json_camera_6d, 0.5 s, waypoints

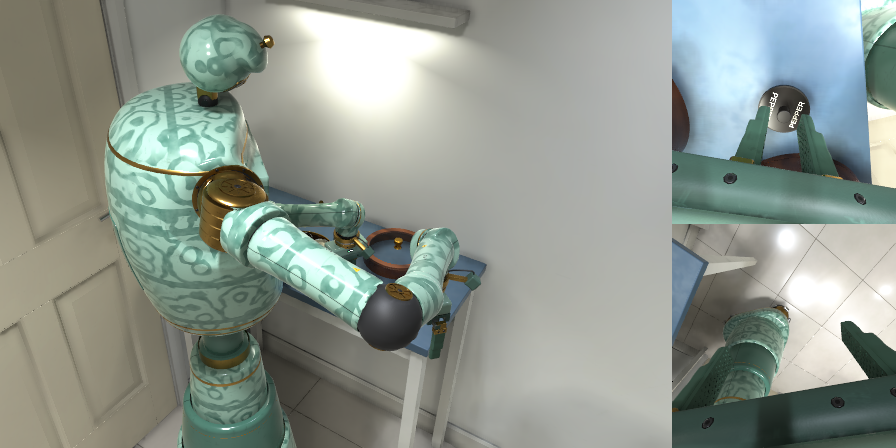R 177 220 1174, -3 83 55, 28 54 -80, 110. L 24 147 1611, -3 83 56, -88 24 -40, 29. Base. Camera 1051, 3 -83 -55
{"right": {"position": [0.177, 0.220, 1.174], "rotation": [0.961, -0.132, 0.245, 0.277, 0.537, -0.797], "gripper": 0.110}, "left": {"position": [0.024, 0.147, 1.611], "rotation": [0.469, 0.505, -0.725, -0.883, 0.242, -0.402], "gripper": 0.029}, "base": [0.000, 0.000, 0.000]}

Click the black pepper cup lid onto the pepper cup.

{"right": {"position": [0.177, 0.220, 1.174], "rotation": [0.961, -0.132, 0.245, 0.277, 0.537, -0.797], "gripper": 0.110}, "left": {"position": [0.023, 0.161, 1.620], "rotation": [0.468, 0.503, -0.726, -0.883, 0.243, -0.401], "gripper": 0.029}, "base": [0.000, 0.000, 0.000]}
